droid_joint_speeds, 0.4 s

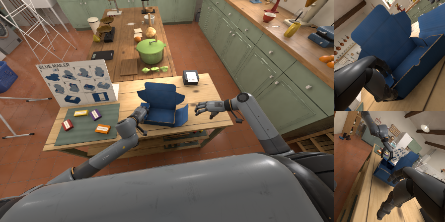R joints -15 41 4 113 89 -72 -67, 415 -283 892, 9 26 -96, 35 90 27, 84, tips 17 -5 123, 28 92 125, 6 98 125, -17 97 121. L joints 3 42 -53 112 -17 -42 52, 473 86 855, 26 -2 -96, -87 42 -25, 47, tips 16 -15 124, 26 -78 124, 6 -79 125, -15 -79 121. Torso joints 754. Head -8 59. Camera 115 -11 1493, 51 -7 -85, -14 -99 0

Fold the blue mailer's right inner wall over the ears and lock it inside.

[0.05, -0.01, -0.13, 0.03, -0.15, 0.06, 0.10, 0.39, 0.001, 0.018, 0.000, -0.002, -0.018, 0.000, 0.000, -0.040, 0.000, 0.004, -0.038, 0.000, 0.00, 0.00, 0.00, 0.00, 0.00, 0.00, 0.00, 0.54, 0.000, 0.000, 0.000, 0.000, 0.000, 0.000, 0.000, 0.000, 0.000, 0.000, 0.000, 0.000, 0.000, 0.00, 0.00]
